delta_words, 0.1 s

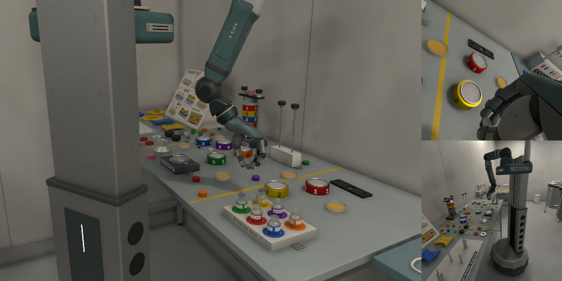R 111 342 988, 0 100 -7, 99 -1 -15, 11, tips 14 33 124, 24 59 125, 6 59 125. Base. Camera 444, 0 27 96, 100 -1 0

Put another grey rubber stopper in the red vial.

R right 1 near 59 cw 9 close 11t502509498i499495498m500496498 B500500500
